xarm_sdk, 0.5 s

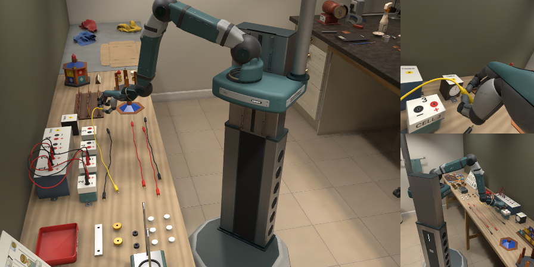R 276 -587 136, 45 -37 -82, -15 -93 34, 0, tips 18 35 107, 18 55 109, 7 45 62. Base. Camera 1353 645 947, -72 -47 -50, -55 83 1
arm.set_servo_cartesian([276.3, -586.7, 136.2, 157.7, -27.9, 1.9])
arm.set_gripper_position(3)
arm.move_thumb(18.4, 34.9, 106.9)
arm.move_index(18.4, 55.5, 108.5)
arm.move_middle(6.8, 45.0, 62.5)
base.move(0.0, 0.0, 0.0)

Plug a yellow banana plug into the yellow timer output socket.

arm.set_servo_cartesian([280.9, -628.6, 146.5, 158.4, -47.9, -8.3])
arm.set_gripper_position(0)
arm.move_thumb(20.5, 47.0, 100.9)
arm.move_index(21.5, 44.4, 101.5)
arm.move_middle(6.8, 45.0, 62.6)
base.move(-0.1, 0.0, 0.0)
